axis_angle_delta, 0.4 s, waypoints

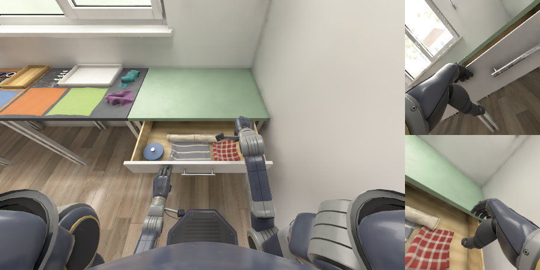R 503 -167 898, 33 -5 -94, 93 -14 34, 69, tips 15 5 124, 21 89 125, 4 89 125, -13 89 121, -28 90 109. L 337 172 714, 62 0 -79, -79 0 -62, 84, tips 15 3 124, 21 -96 125, 4 -96 125, -13 -97 122, -28 -96 106. Base. Head 0 54. Camera 104 0 1425, 58 0 -81, 0 -100 0

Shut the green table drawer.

right position: -0.1 0.0 0.0; rotation: -0.44 0.90 0.00 0.1; thumb: 0.0 0.0 0.0; index: 0.0 0.0 0.0; middle: 0.0 0.0 0.0; ring: 0.1 -0.1 0.0; little: 0.0 0.1 0.0
left position: 1.0 -0.1 0.0; thumb: 0.0 -0.1 0.0; index: 0.0 -0.1 0.0; middle: 0.0 0.0 0.0; ring: 0.0 0.0 0.0; little: 0.0 -0.1 0.0
base: 0.0 0.0 0.0
